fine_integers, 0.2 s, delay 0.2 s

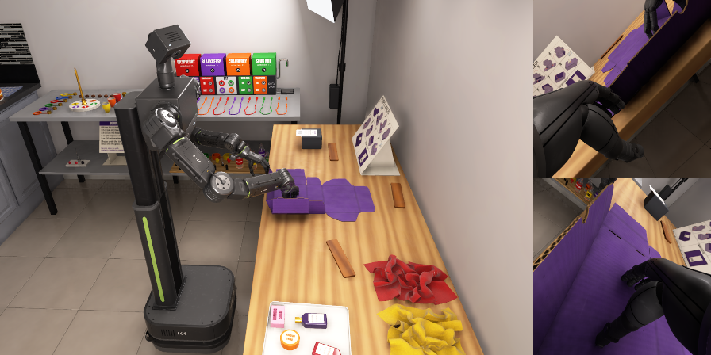R 525 -34 14, 1 2 -100, 24 97 2, 80, tips 13 -7 104, 18 86 105, 4 85 105, -11 85 102, -23 85 87. L 383 185 30, 21 -3 -98, -97 15 -21, 58, tips 13 -4 104, 17 -74 105, 3 -75 105, -10 -75 102, -23 -74 92. Base. Camera 567 -1558 1037, -7 86 -51, 100 7 -3
52478,-3371,1367,3748,31104,337,7981,1254,-703,10433,1786,8566,10511,377,8510,10516,-1094,8545,10174,-2313,8486,8745,38291,18503,3011,-19525,22714,-2427,5751,1268,-439,10446,1748,-7441,10524,345,-7458,10532,-1046,-7477,10223,-2261,-7393,9196,0,0,0

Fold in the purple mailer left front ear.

52445,-3456,619,3773,31199,-12,7970,1269,-568,10488,1783,8543,10448,177,8810,10616,-1089,8564,10170,-2303,8446,8772,41317,18557,3962,-19535,22722,-2418,5750,1283,-444,10446,1745,-7411,10520,342,-7476,10534,-1043,-7495,10223,-2331,-7654,9128,-4,11,2
